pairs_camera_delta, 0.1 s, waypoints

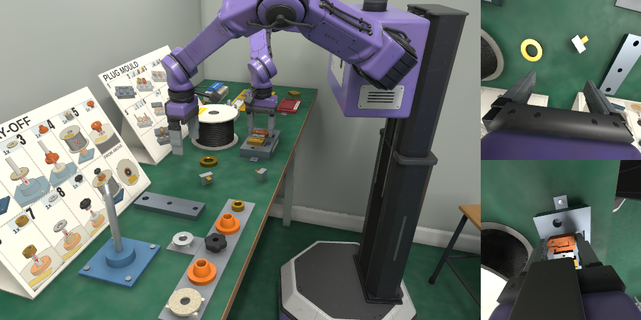R 68 -95 1242, 0 88 47, 95 14 -27, 58. L -149 -49 1029, 1 88 48, -30 46 -83, 94. Base. Camera 553, -1 -88 -48

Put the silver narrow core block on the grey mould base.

R: position x=+0 y=+0 z=+0 rotation rx=-0.1 ry=+0.1 rz=-0.2 | L: position x=+1 y=+0 z=+0 rotation rx=-0.4 ry=+0.0 rz=+0.4 grip=-40 | base forward=+0 left=+0 turn_left=-0.1
